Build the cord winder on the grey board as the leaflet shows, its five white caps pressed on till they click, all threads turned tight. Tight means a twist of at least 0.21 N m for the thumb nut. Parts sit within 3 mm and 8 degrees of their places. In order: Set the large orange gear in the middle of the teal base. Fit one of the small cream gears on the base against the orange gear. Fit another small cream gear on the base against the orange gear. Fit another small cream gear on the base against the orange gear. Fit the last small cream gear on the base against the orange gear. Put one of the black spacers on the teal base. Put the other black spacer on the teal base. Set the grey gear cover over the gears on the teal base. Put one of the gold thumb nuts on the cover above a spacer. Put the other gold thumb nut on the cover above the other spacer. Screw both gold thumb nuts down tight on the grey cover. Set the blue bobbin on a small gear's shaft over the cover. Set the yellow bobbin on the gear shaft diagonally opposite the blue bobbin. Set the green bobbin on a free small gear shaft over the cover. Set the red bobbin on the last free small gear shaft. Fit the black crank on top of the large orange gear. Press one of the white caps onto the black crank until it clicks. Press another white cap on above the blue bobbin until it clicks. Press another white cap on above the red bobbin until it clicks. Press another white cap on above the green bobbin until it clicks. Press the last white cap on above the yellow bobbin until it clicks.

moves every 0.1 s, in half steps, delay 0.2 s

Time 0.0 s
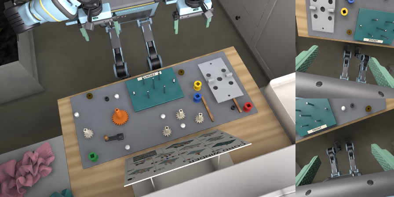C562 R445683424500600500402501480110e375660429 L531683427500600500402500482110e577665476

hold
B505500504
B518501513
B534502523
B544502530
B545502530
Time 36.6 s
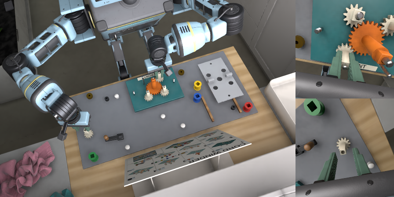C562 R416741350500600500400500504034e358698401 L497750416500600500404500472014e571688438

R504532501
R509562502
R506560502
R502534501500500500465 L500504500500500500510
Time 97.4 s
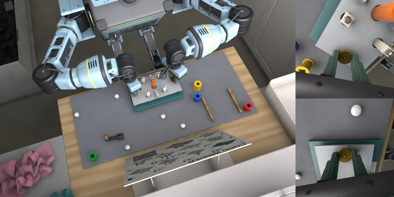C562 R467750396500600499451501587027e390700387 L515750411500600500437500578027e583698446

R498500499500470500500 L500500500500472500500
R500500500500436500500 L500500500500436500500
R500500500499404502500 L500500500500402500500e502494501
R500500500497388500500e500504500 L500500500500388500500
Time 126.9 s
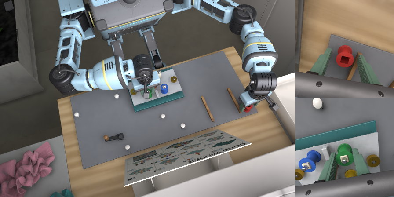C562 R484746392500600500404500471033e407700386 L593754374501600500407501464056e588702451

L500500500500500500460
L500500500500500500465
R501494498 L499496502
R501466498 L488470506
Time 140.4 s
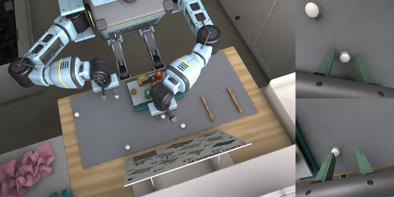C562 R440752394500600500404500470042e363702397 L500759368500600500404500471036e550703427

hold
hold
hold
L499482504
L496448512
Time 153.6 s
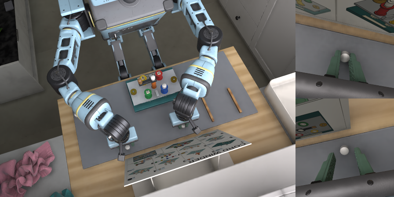C562 R461752334500600500405500470041e404702386 L521758356500600500404500472019e551704427

L498440506
L489420527
L480422551
L473434570
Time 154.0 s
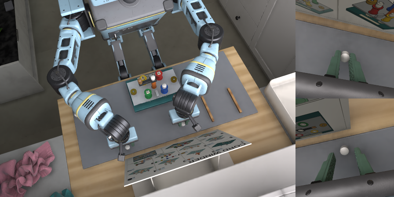C562 R461752334500600500405500470041e404702386 L520748359500600500404500472019e553699428

L466446582502498501500
L464458591
L463466595e537478521
Re500494500 L461468594e529476521
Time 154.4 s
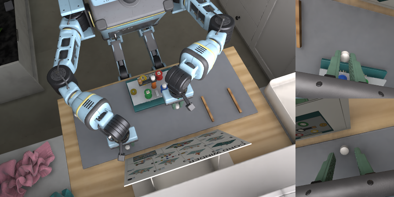C562 R461752334500600500405500470041e404702386 L513735376500600499404500472019e563693433

L460468596e520478516
L460466596e519480515
L463474595e513482513
L464484594e510484510
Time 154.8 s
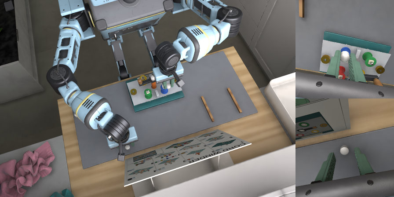C562 R461752334500600500405500470041e404701386 L505728396501600499404500472019e569688437

L464502591e503490505
L473530563
L485556532
L496552512503500502500
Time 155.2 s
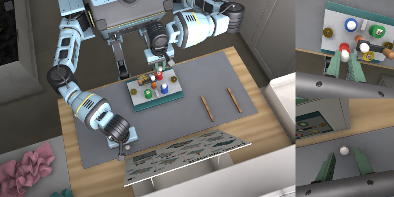C562 R461752334500600500405500470041e404701386 L498729414501600499404501472019e570686438

L499528504
L500508500
hold
hold
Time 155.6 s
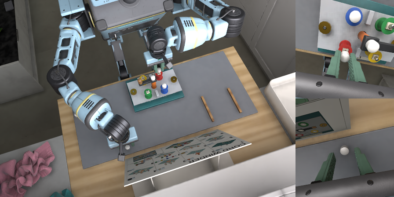C562 R461752334500600500405500470041e404701386 L498736416500600500404500472019e571691438

hold
L500504500
L497506500
L497510500
L500512500
L500512500
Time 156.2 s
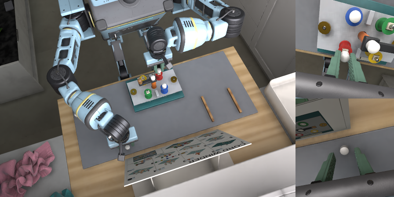C562 R461752334500600500405500470041e404701386 L497737415500600500404500472019e571691437

L500508500
L500504500
hold
hold
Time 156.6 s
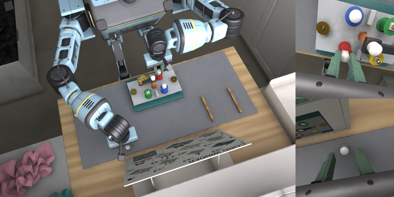C562 R461752334500600500405500470041e404701386 L498739415500600500404500472019e571692437

L500504500
L500508500
L500510500
L500514500
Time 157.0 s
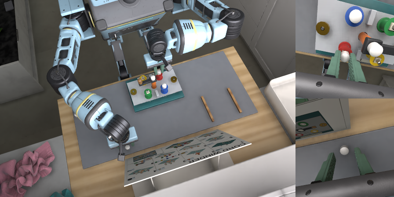C562 R461752334500600500405500470041e404701386 L498740415500600500404500472019e571693437

hold
hold
R501522498
R501540498500500500460 L500514500500500500511
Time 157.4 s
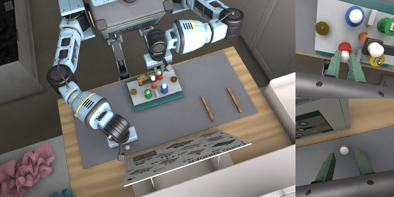C562 R461753334500600500405500470041e404701386 L498740415500600500404500472019e571693437

R501532498500500500460
R501512498500500500468
L500500500
R502496501 L500496500
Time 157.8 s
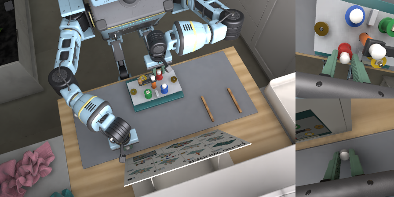C562 R461758334500600500404500470019e404704386 L497742415500600500404500472030e571694437

R505474509 L503470500
R510450523 L512444501500500500530
R520446552 L539440508
R530458578e478478503 L570452515e555476543
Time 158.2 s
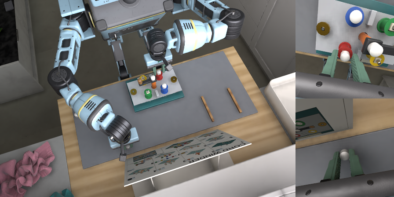C562 R462753336500600500405500470019e403702386 L499736415500600500404500472030e571691438

R536466590e479478504 L589470519e569488557
R536468590501500498500e488480503 L594486520e569504565
R536470590e496482502 L595496522e569514567
R536470593e507482501 L596498520e564514571
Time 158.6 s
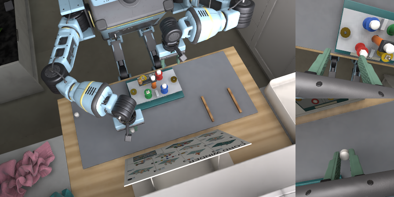C562 R469745354500600499405500470019e399697386 L516729419500600500404500472060e585689450

R538468594e512482501 L596500520e557516576
R536470593e519480502 L596500520e553518575
R536470590 L596500520e546514577
R536472587 L590500518
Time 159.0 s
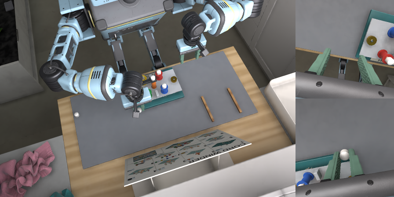C562 R477738374500600499405500470019e401693387 L537728424500600500404500472060e598693467

R530488575503500500500 L576500517
R522502556 L554500512
R511508531 L529500505
R504506511
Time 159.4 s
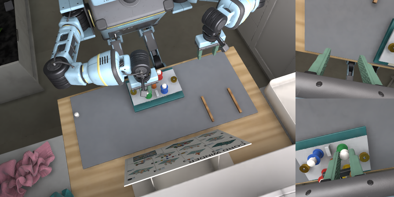C562 R483735390500600500405500470019e406691387 L553728427500600500404500472060e604695481

hold
hold
hold
R500502500
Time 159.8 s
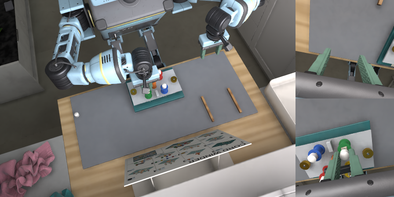C562 R484736391500600500405500470019e407691387 L555728427500600500404500472060e605696481

R500504500
R500508500
R500510500
R500510500
R500510500
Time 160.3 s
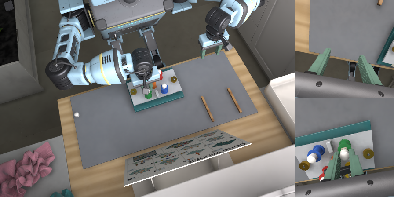C562 R484737391500600500405500470019e407692387 L554728427500600500404500472060e605696481

R500508500
hold
R500502500
hold
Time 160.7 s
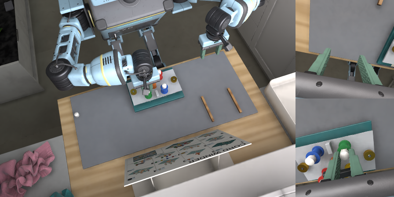C562 R484739391500600500405500470019e407693387 L554728427500600500404500472060e605696481

hold
R500502500
R500504500
R500508500
R500512500
R500514500
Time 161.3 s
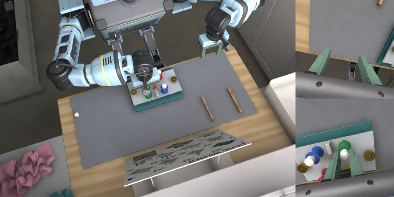C562 R484740391500600500405500470019e407693386 L554728427500600500404500472060e605696481

R500514500
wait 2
R501500498
hold
L500500500
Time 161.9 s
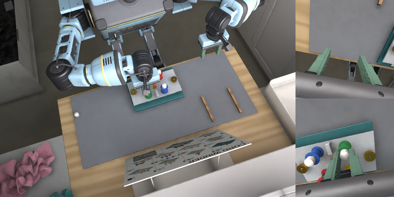C562 R484740391500600500404500470019e407693386 L554728428500600500404500472060e605696481

hold
R500500500500500500500
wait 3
R500500500500500500511
hold
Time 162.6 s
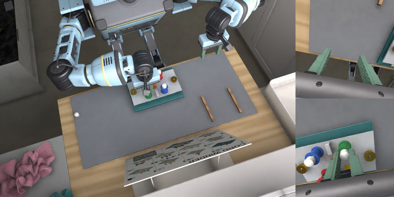C562 R484740391499600500405499470019e407693386 L554728427500600500404500472060e605696481

hold
hold
hold
R498482499501500498500
R496456499501500498512
